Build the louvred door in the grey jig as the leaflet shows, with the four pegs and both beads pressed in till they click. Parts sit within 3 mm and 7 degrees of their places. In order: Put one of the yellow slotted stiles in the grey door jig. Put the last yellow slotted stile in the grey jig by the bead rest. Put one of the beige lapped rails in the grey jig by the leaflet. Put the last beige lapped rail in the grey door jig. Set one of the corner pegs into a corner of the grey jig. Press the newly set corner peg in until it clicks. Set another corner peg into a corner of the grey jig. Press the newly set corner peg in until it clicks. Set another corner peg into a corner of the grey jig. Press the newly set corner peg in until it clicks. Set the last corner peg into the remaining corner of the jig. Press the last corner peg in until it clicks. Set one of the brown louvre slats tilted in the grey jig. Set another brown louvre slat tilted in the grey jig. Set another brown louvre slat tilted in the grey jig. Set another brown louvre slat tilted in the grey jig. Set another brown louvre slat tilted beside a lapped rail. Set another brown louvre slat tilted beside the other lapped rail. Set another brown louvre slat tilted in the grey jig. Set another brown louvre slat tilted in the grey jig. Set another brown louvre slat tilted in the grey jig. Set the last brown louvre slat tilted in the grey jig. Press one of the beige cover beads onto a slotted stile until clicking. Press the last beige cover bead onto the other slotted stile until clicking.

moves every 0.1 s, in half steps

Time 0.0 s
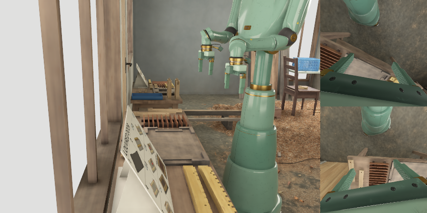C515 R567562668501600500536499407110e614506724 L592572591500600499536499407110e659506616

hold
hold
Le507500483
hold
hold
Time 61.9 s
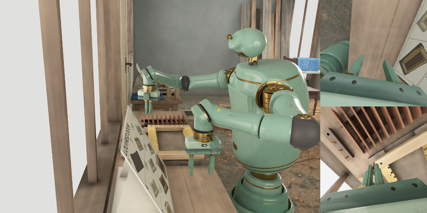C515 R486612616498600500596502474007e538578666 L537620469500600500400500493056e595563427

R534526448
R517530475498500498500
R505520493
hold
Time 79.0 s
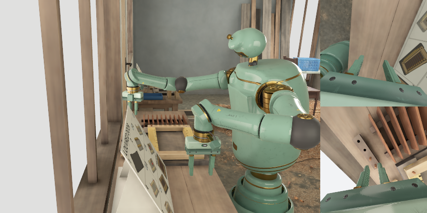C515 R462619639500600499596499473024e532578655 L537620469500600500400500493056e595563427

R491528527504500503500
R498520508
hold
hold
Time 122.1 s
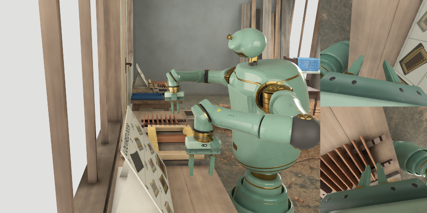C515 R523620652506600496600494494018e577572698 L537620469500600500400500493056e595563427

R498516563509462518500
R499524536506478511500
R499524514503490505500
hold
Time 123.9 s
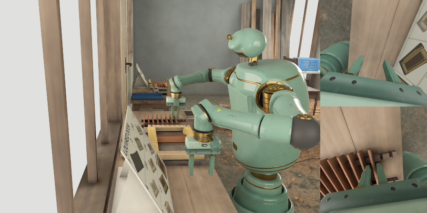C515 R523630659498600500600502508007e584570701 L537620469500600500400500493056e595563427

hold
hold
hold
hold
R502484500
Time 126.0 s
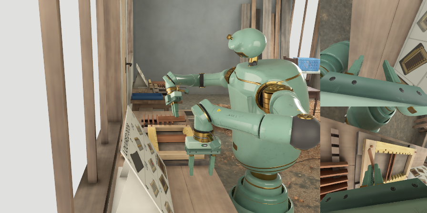C515 R522615614513584448538447424005e568578693 L537620469500600500400500493056e595563427

R496498434483548482500
R498510436487538485500
R499520441490528490500
R500526455493516497500
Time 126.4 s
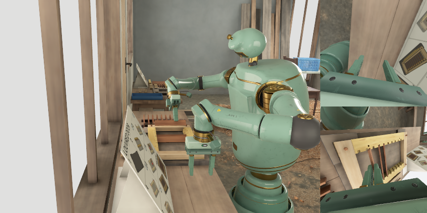C515 R521617600506578437509437423005e565582691 L537620469500600500400500493056e595563427

R501524472
R502514488
hold
hold
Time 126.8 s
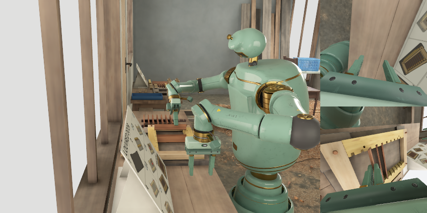C515 R521620596504576436507435424005e565585689 L537620469500600500400500493056e595563427

hold
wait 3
R501506496500502500500
R502512490
R502514488
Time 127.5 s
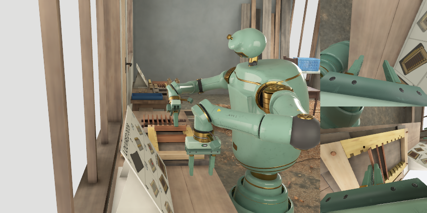C515 R522622595504576436507435424005e564586689 L537620469500600500400500493056e595563427

R502512488
R503520484
R502524480e493526482
R502526480
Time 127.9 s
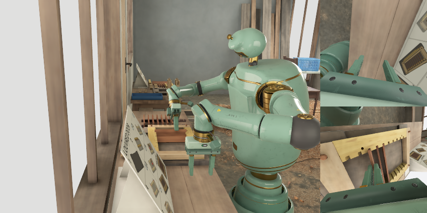C515 R522626591504576436507435424005e563589686 L537620469500600500400500493056e595563427

R503522482
R502514490
hold
hold
hold
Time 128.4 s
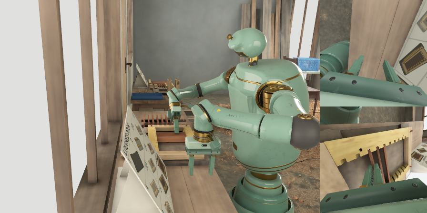C515 R522629589504576435507435424005e563592685 L537620469500600500400500493056e595563427

R500500500502500500514
R500500500502500500508
hold
R502498500
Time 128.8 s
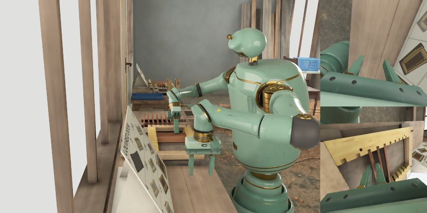C515 R522629589504577436507436424013e562592684 L537620469500600500400500493056e595563427

R501492506
R499480516
R500468535502494502500
R499460557505482505500
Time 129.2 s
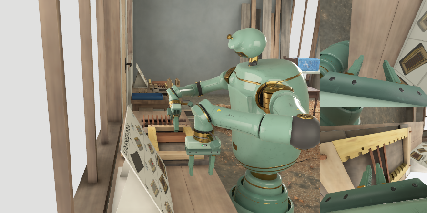C515 R522625593504577437508436423013e563589687 L537620469500600500400500493056e595563427

R498464573510470510500
R496476577513458517500
R496488577517450519505
R498496577519448520500
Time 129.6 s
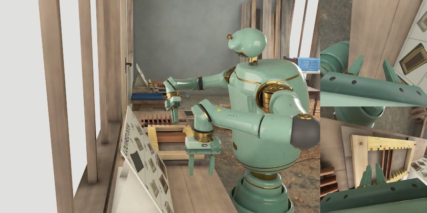C515 R521620609511584446537446424016e566582691 L537620469500600500400500493056e595563427

R497500577519446520500
R496500577519446520500
R494500576519446520500
R494500576521446520500
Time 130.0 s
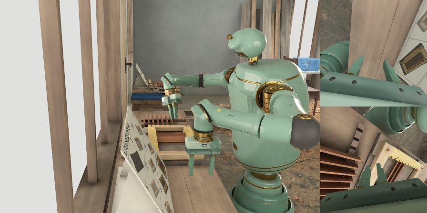C515 R520620625516592464571464439018e567578693 L537620469500600500400500493056e595563427

R496500577521446520500
R494500576521446520500
R492500576518446522500
R492500576518446522500
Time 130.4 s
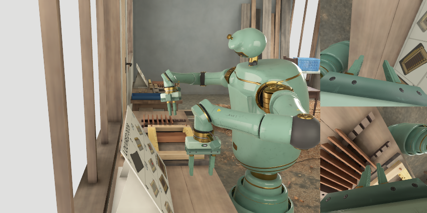C515 R519620642511598482594484468018e571575695 L537620469500600500400500493056e595563427

R492502576521446520500
R490508571519448520500
R491518555515458515500
R496528534510476510500
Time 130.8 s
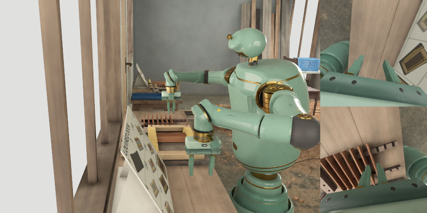C515 R517622656501600498600499503018e577573698 L537619469500600500400500493056e595563427

R497524516505490505500
R499512506502496502500
hold
hold
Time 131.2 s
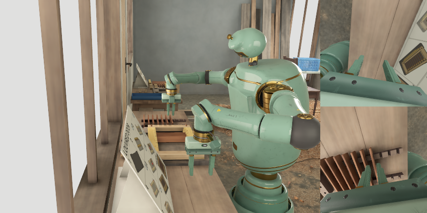C515 R516625658499600500600501508018e579573698 L537620469500600500400500493056e595563427

hold
hold
R502508498
R502518498
R502524500
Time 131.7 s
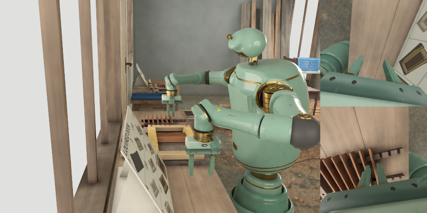C515 R517628658499600500600501508018e579574698 L537620469500600500400500493056e595563427

R500522500
R500512500
hold
hold
hold
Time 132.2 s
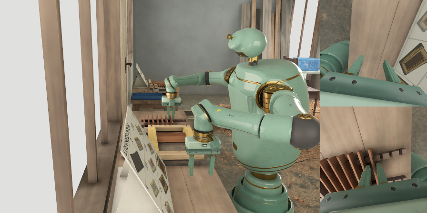C515 R517630658499600500600501508018e579575698 L537620469500600500400500493056e595563427

R500500500500500500482
hold
hold
hold
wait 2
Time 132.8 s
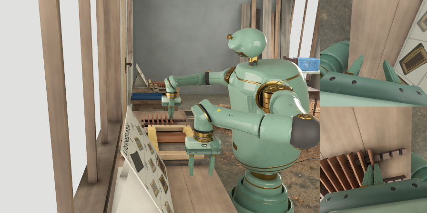C515 R516630658499600500600501508005e579575698 L537620469500600500400500493056e595563427

R502482500
R502466498498504500500
R503456482493518495500
R507458463488534488500
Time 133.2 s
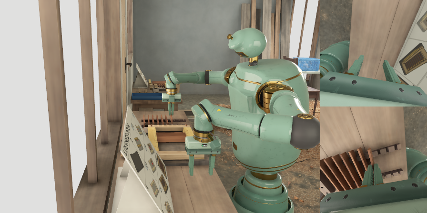C515 R517623656501600496600499499005e578573698 L537619469500600500400500493056e595563427

R508468449485544481500
R509478445484548479500
R509486441484550479500
R510490439481552480500
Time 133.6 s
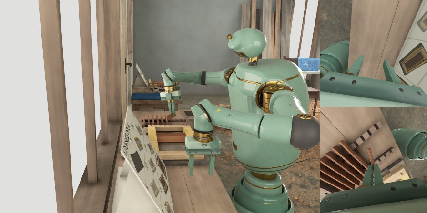C515 R519619643512598482592482465005e572574696 L537620469500600500400500493056e595563427

R508492438481552480500
R506492438481552480500
R506492438481552480500
R506492438481554480500
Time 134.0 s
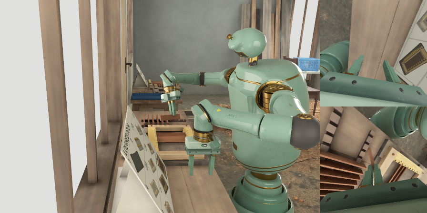C515 R520617630516592463568463437005e569576694 L537620469500600500400500493056e595563427

R506492438482554478500
R503492440481552480500
R503494440481552480500
R504496438481552480500
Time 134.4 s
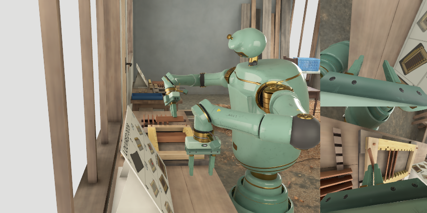C515 R520616617512583446533445423005e569577694 L537620469500600500400500493056e595563427

R502502435481550482500
R502510437485544485500
R503518452489526492500
R502522468494510497500
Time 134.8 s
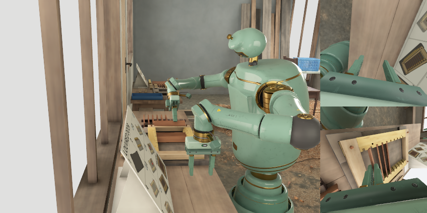C515 R521619605505577436507436424005e569580693 L537620469500600500400500493056e595563427

R501514484
R501504496
R502500500
hold
hold
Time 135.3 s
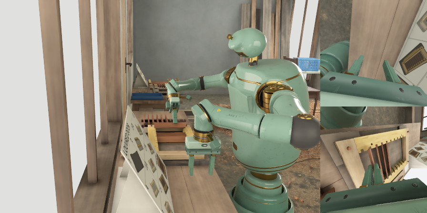C515 R521620604504576436507436424005e569582692 L537620469500600500400500493056e595563427

hold
hold
R503504494
R502510490
R502514488
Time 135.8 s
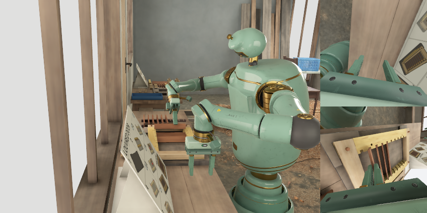C515 R521622602505576436507436424005e568583692 L537620469500600500400500493056e595563427

R502516488
R503520484
R502524480
R502524480
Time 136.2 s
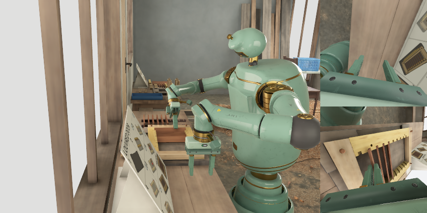C515 R521626598505577436507436424005e567586690 L537620469500600500400500493056e595563427

R501522482
R502514488
hold
hold
hold
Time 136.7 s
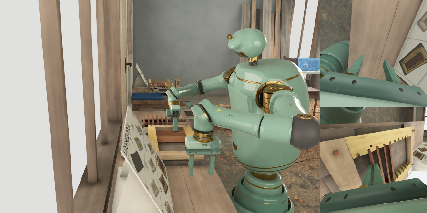C515 R521629596504576436507436424005e566588688 L537620469500600500400500493056e595563427

R502498502500500502515
R502498502500500502508
hold
hold
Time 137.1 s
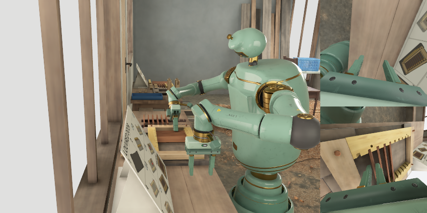C515 R521629597504576436507435424013e566588689 L537620469500600500400500493056e595563427

R499492504
R499480516
R498468534502494502500
R496458552505484505500
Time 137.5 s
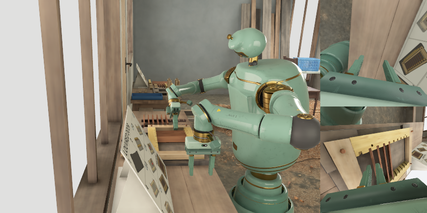C515 R521625600504577436509436424013e567585691 L537620469500600500400500493056e595563427

R493462566510472510500
R491476570513460515500
R489488567517452519505
R489494567519448520500
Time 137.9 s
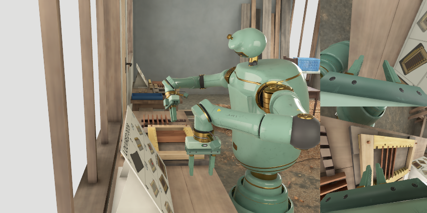C515 R519619615511583446536446424018e568579693 L537620469500600500400500493056e595563427

R489498567519446520500
R489500567519446520500
R487500567520446522500
R487500567520446522500
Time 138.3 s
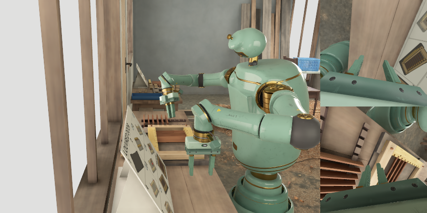C515 R517619629515592463570464439018e567577693 L537620469500600500400500493056e595563427

R487500567521446520500
R485500566521444520500
R483500566518444522500
R483500566518446522500
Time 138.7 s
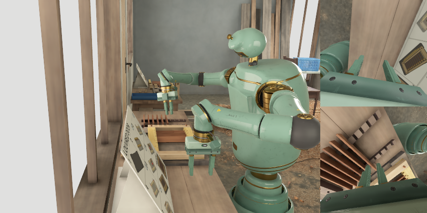C515 R514619643511598482594484469018e568576694 L537620469500600500400500493056e595563427

R484504564519448520500
R484508562519450520500
R487516548515458517500
R492526531510474512500
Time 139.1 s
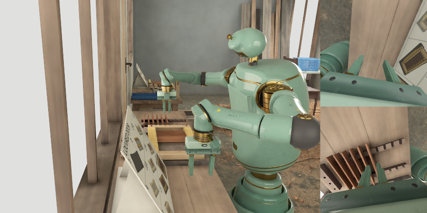C515 R510621656501600497600499503018e572576695 L537620469500600500400500493056e595563427

R497526516505488505500
hold
hold
hold
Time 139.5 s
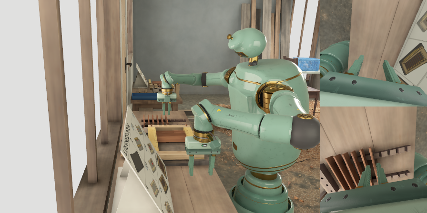C515 R510624658499600499600501508018e573577696 L537620469500600500400500493056e595563427

hold
hold
R500510500
R500520500
R502524500
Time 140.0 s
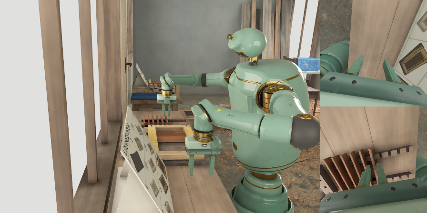C515 R510627658499600499600501508018e573577696 L537620469500600500400500493056e595563427

R502520498
R500512498
R500504500
hold
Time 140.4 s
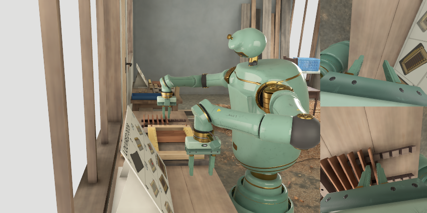C515 R510630658499600499600501508018e573578695 L537620469500600500400500493056e595563427

R502498500502500502500
hold
R500498500500500500500
hold
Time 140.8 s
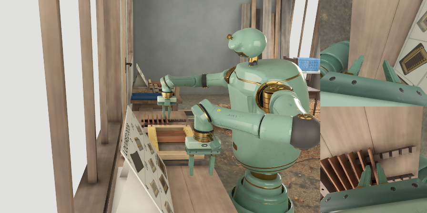C515 R510630658498600500600502508018e574578696 L537620469500600500400500493056e595563427

hold
R502500500500500500482
hold
hold
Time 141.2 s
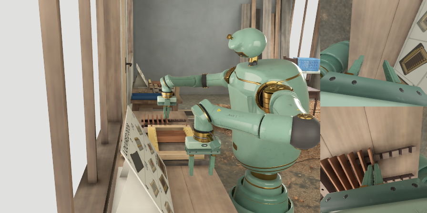C515 R510630658498600500600502508005e574578696 L537620469500600500400500493056e595563427

hold
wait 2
R500482500
R500466498500502500500
R505454487495514495500
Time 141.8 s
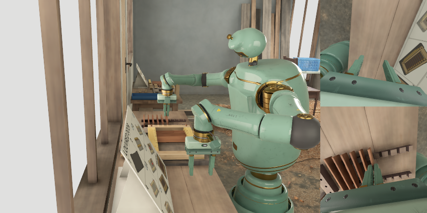C515 R510625657499600499600501506005e573577696 L537620469500600500400500493056e595563427

R511454474490528488500
R513464462487540483500
R515478454485546481500
R516488450483548481500
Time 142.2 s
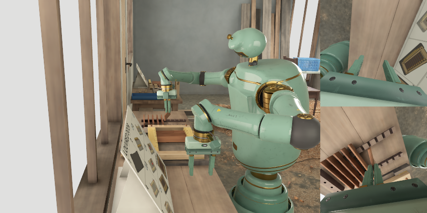C515 R513618649509599488597489477005e569575695 L537620469500600500400500493056e595563427

R516492450481550480500
R516494448481552480500
R516494448482552478500
R514496448482554478500
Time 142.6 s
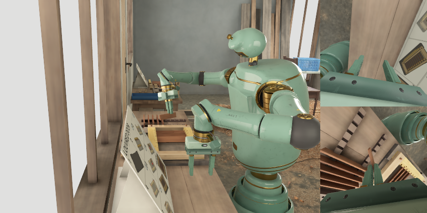C515 R516617637516594470578469446005e568575694 L537620469500600500400500493056e595563427

R512494447481554480500
R512494447481552480500
R512494447481552480500
R512496447481552480500
